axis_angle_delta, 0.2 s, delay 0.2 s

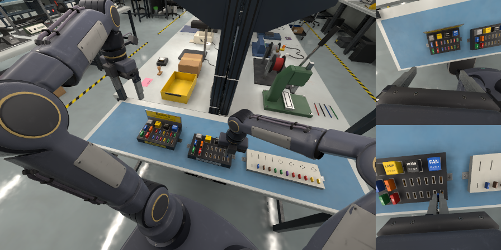R 407 54 74, 0 -1 -100, 27 -96 1, 4. L 298 456 338, 0 0 -100, 0 -100 0, 110. Base. Camera 39 42 651, 56 34 -76, 52 -85 0

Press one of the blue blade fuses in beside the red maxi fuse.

right position: -2.5 7.8 -0.8; rotation: 0.87 -0.48 0.13 0.3; gripper: 0.0
left position: 0.0 0.0 0.0
base: 0.0 0.0 0.0
